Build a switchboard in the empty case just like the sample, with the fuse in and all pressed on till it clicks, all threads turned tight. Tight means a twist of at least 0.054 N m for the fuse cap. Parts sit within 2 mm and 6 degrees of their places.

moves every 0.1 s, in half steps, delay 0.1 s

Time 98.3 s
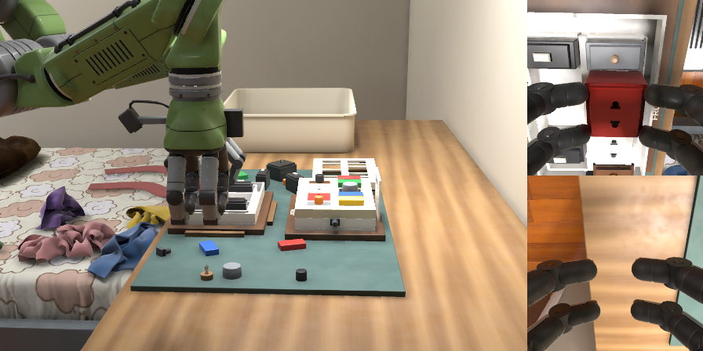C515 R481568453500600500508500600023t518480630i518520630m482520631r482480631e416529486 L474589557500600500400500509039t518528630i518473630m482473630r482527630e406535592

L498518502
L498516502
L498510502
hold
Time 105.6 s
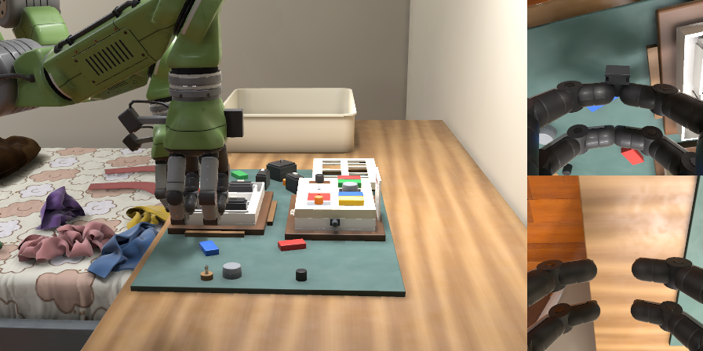C515 R481568453500600500508500600023t518480630i518520630m482520631r482480631e416529486 L471588525518598492539500592003t518510631i518491631m482494630r482506630e407539583

L514498519498576496500
L514500519498576496500
L514500517498576496500
L516498516496576496500
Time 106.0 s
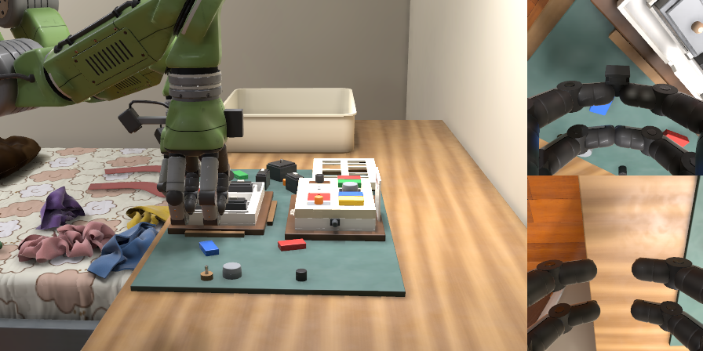C515 R481568453500600500508500600023t518480630i518520630m482520631r482480631e416529486 L474588528513597482581500558003t518510631i518491631m482494630r482506630e407541587

L514498517496574498500
L514500517496572498500
L514504517498568498500
L509514511498548498500
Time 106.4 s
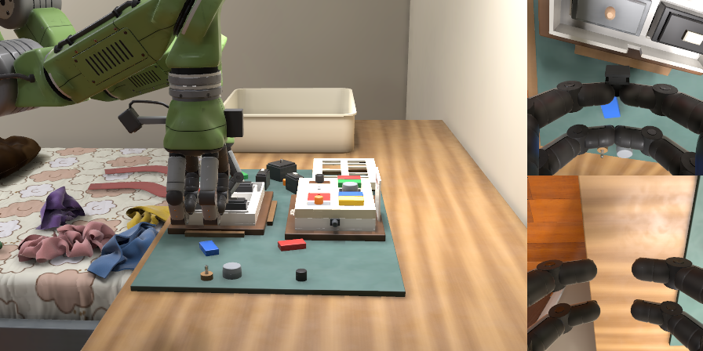C515 R481568453500600500508500600023t518480630i518520630m482520631r482480631e416529486 L478588531502597475600500509003t518510631i518491631m482494630r482506630e411540587

L503520506498524500500
L498514504500510500500
L498504504
hold
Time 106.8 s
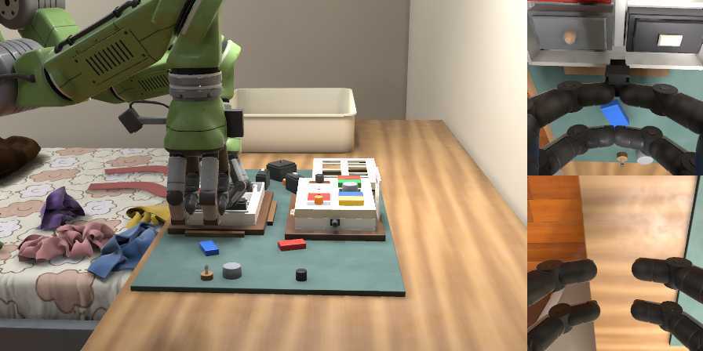C515 R482568453500600500508500600023t518480630i518520630m482520631r482480631e416529486 L479592532498597474600500491003t518510631i518491631m482494630r482506630e414540587

hold
L498502502
L498504502502500500500
L498504502
L498502500502500500500
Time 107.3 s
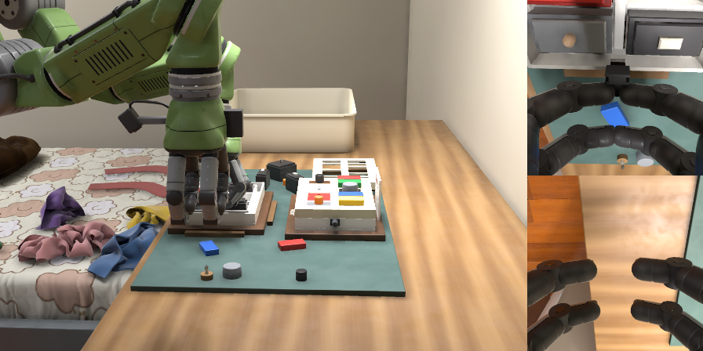C515 R481568453500600500508500600023t518480630i518520630m482520631r482480631e416529486 L478592532498597475600500491003t518510631i518491631m482494630r482506630e414540587

L496502500
hold
hold
hold
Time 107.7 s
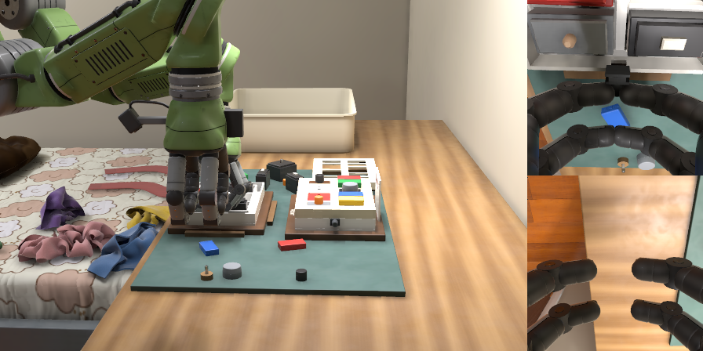C515 R481568453500600500508500600023t518480630i518520630m482520631r482480631e416529486 L478593532498597476600500491003t518510631i518491631m482494630r482506630e414540586

hold
L500500500
L500502500
L498502500
L498502500
L498502500
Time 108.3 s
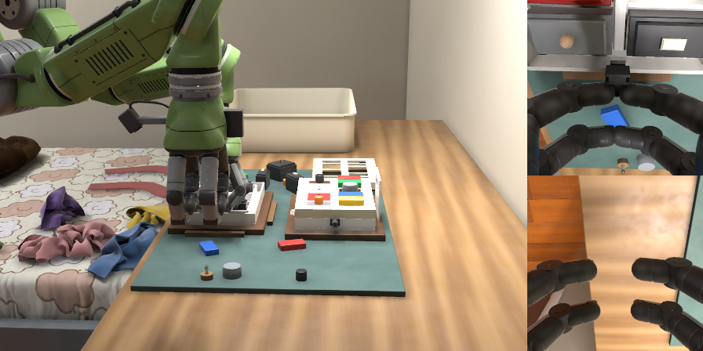C515 R481568453500600500508500600023t518480630i518520630m482520631r482480631e416529486 L478593532498597476600500491003t518510631i518491631m482494630r482506630e414541586

hold
L498500502
hold
hold
L498502502
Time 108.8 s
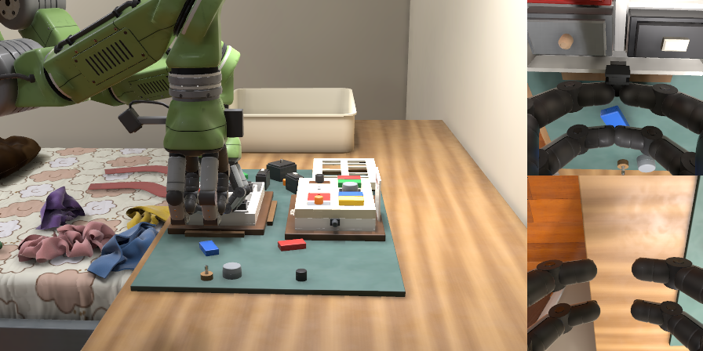C515 R481568453500600500508500600023t518480630i518520630m482520631r482480631e416529486 L478594531498597476600500491003t518510631i518491631m482494630r482506630e414541586

L498508502
L498512502
L498510502
hold
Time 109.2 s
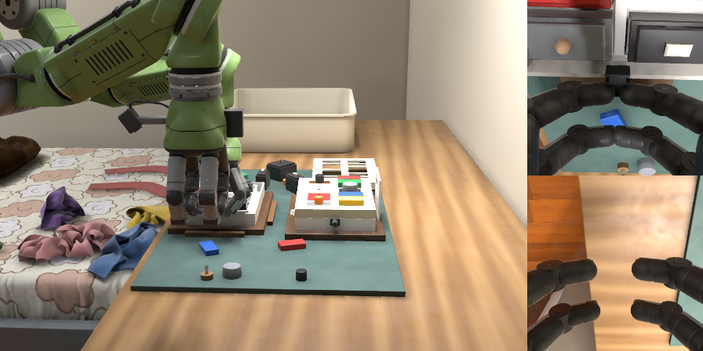C515 R481568453500600500508500600023t518480630i518520630m482520631r482480631e416529486 L478596532498597476600500491003t518510631i518491631m482494630r482506630e414541586

hold
L498500502
hold
Lt500496497i500508495m500506496r500494496
